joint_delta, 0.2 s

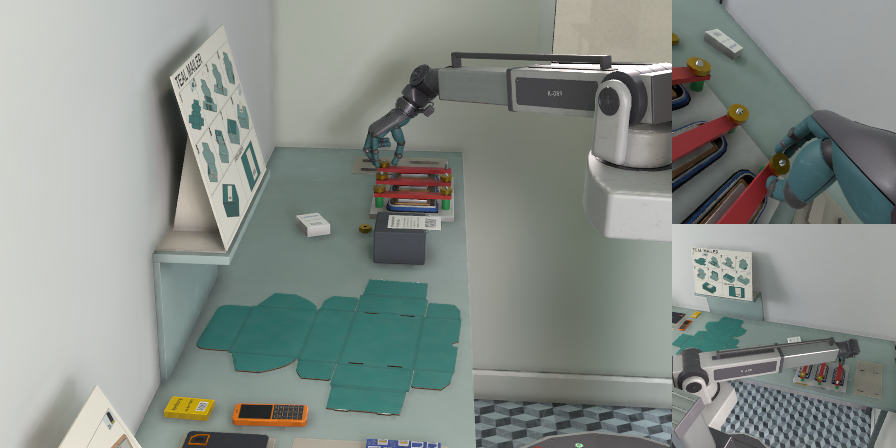R joints 48 80 254 37 -70 -79, 629 -487 68, 0 0 -100, 94 35 0, 33, tips 15 20 122, 24 66 123, 6 69 123, -8 31 78, -18 32 70. Torso joints 697. Base. Camera 250 2149 941, 17 -91 -37, -98 -19 0

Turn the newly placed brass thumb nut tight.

R500500500500500500496t500500500i500496499m500497500r500500499l500500500 B500500500
